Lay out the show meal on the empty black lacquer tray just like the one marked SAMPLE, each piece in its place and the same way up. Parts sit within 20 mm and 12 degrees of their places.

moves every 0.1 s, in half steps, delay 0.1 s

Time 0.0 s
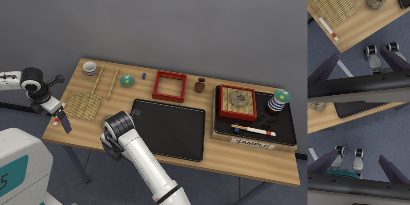C555 R483706324500600500583500444128e524652262 L409721373500600500583500444128e336651355

hold
R500496500 L500496500
R500486500e500486500 L500486500e500486500
R500472500e500470500 L500472500e500470500
R500460500e500460500 L500460500e500460500
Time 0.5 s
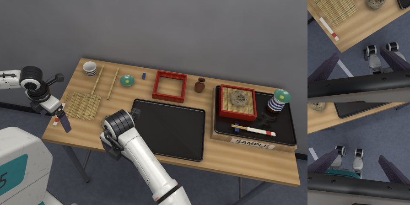C555 R483704324500600500583500444128e524650262 L409719373500600500583500444128e336650355

R500452500e498458500 L500452500e500458498
R500452500e498458500 L500452500e500458498
R500456500e500460500 L500456500e500458498
R500458500e500460500 L500458500e500460500
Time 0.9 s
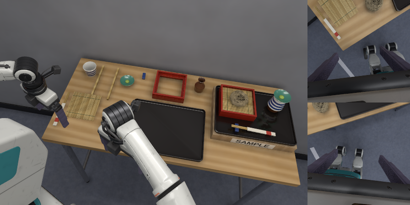C555 R483693324500600500583500444128e524641262 L409708373500600500583500444128e336641354

R500460500e500460500 L500460500e500460500
R500462500e500460500 L500462500e500460500
R500464500e500460500 L500464500e500460500
R500462500e500460500 L500462500e500460500
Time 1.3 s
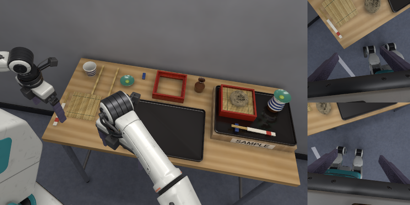C555 R483683324500600500583500444128e524630262 L409698373500600500583500444128e336630354

R500460500e500460500 L500462500e500460502
R500460500e500460500 L500460500e500460502
R500462500e502460500 L500462500e500460502
R500470500e502462500 L500470500e500462502
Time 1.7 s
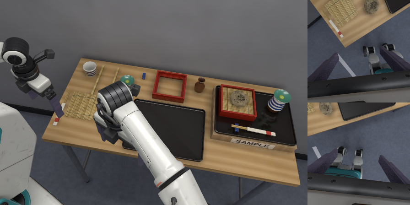C555 R483675324500600500583500444128e524621262 L409689373500600500583500444128e336621354

R500484500e502476500 L500484500e500474502
hold
hold
R500498500 L500498500
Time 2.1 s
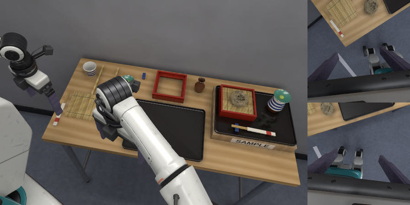C555 R483673324500600500583500444128e524618262 L409688373500600500583500444128e336617355

hold
hold
B502500501
B510500506
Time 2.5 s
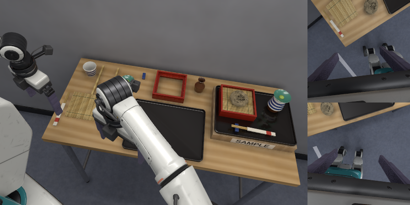C555 R483672324500600500583500444128e524618262 L409687373500600500583500444128e336617355

B522500512
B534501519
B545501524
B553501529
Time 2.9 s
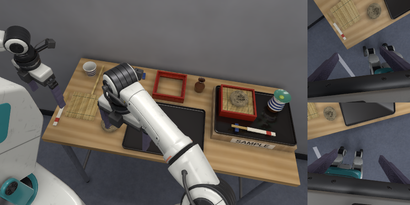C555 R487672339500600500586500449128e532618280 L410687384500600500586500449128e338617362

B558502532
R500500502 B561502534
R498500502 B563502535
L498500500 B562502534
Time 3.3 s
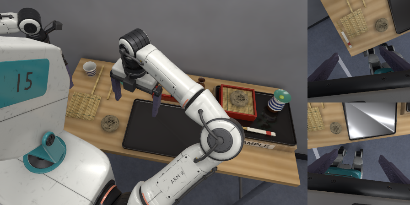C555 R492672366500600500590500457128e540618306 L412687404500600500590500457128e342617373

B557502532
B550501528
B542501524
B533501518
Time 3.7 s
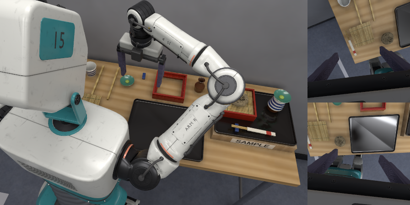C555 R495673395500600500594500465128e549618341 L411688424500600500594500466128e344618387

L502498498 B522500512
B510500506
L499498496
hold
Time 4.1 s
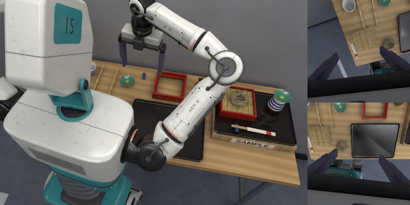C555 R495673404500600500595500469128e551618356 L410687431500600500595500469128e345617394

hold
hold
hold
hold
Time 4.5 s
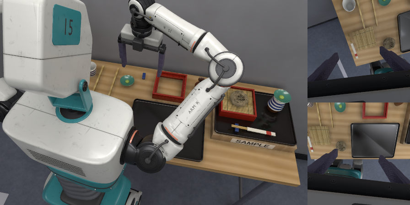C555 R495672404500600500595500468128e551618355 L410687431500600500595500468128e345617393

R516514509502502500460
R534530523502504498500
R552544534502506498500
R566554544506510497500
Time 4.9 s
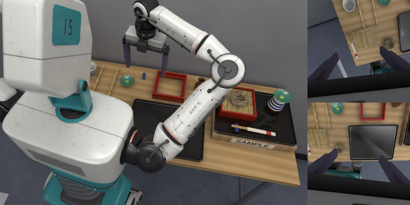C555 R502678408501600501594499466109e555622356 L410687431500600500595500469128e345617393

R575564550507512495500e530530497
R582568553507512495500e526530498
R584568555507512495500
R584568555507510495500
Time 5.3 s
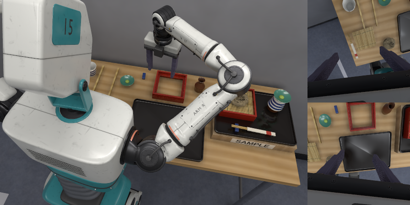C555 R517691418504600505591498458088e559627355 L410687431500600500595500468128e345617393

R584568555509510494500
R584568555509512494500
R583568557509512494500
R583568557509512494500e508532513
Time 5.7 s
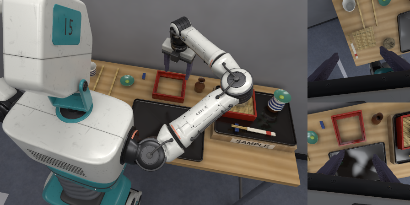C555 R536707430508599510587498451088e564636357 L410687431500600500595500469128e345617393

R585568557510512496500e505532515
R585568557510512496500
R584568555509512494500
R582568555509510494500
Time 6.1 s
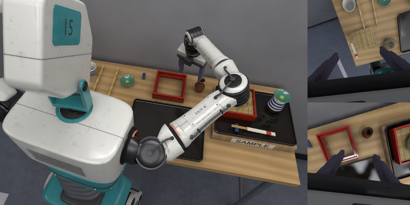C555 R555722443512598514582498443088e566644360 L410687431500600500595500469128e345618393

R574562552510510496500
R565554548508508497500
R551540536508506497500
R535526527506506497500
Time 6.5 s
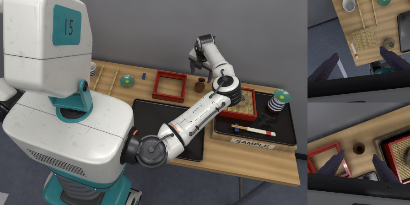C555 R571736453516597518578499437088e564654367 L410687431500600500595500469128e345617393

R517512515
hold
R500498502502500500500
hold
